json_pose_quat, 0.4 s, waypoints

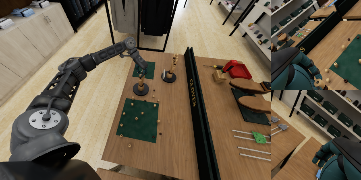R 422 -458 1123, 0 1 -100, 76 -65 0, 56, tips 15 11 124, 24 82 125, 6 82 125, -10 41 66. L 538 437 974, -3 -6 -100, -35 94 -4, 7, tips 14 -35 124, 24 -61 126, 6 -52 124, -10 -44 55. Base. Head 53 56. Camera 203 57 1521, 34 45 -83, 80 -60 0
{"right": {"position": [0.422, -0.458, 1.123], "rotation": [0.004, -0.909, -0.418, -0.004], "gripper": 0.056, "thumb": [0.015, 0.011, 0.124], "index": [0.024, 0.082, 0.125], "middle": [0.006, 0.082, 0.125], "ring": [-0.010, 0.041, 0.066]}, "left": {"position": [0.538, 0.437, 0.974], "rotation": [0.020, 0.178, -0.983, 0.026], "gripper": 0.007, "thumb": [0.014, -0.035, 0.124], "index": [0.024, -0.061, 0.126], "middle": [0.006, -0.052, 0.124], "ring": [-0.010, -0.044, 0.055]}, "base": [0.000, 0.000, 0.000], "head": [0.926, 0.979]}

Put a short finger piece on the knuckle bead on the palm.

{"left": {"position": [0.539, 0.437, 0.968], "rotation": [0.023, 0.179, -0.983, 0.025], "gripper": 0.029, "thumb": [0.015, -0.024, 0.124], "index": [0.024, -0.069, 0.125], "middle": [0.006, -0.067, 0.125], "ring": [-0.010, -0.041, 0.061]}}
